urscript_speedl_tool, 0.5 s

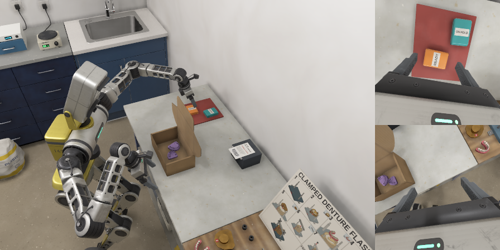R -155 1037 805, 53 85 8, 15 0 -99, 110. L 16 1148 1459, 32 94 10, 31 0 -95, 95. Base. Camera 1242, -1 68 73, 100 1 0

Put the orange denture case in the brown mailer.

speedl(in_tool([0.000, 0.000, 0.000, 0.00, 0.00, 0.00]), a=5) # right
rq_move(0) # right
speedl(in_tool([-0.040, 0.001, 0.106, 0.00, 0.00, 0.00]), a=5) # left
rq_move(35) # left
set_base([0.000, 0.000, 0.000])
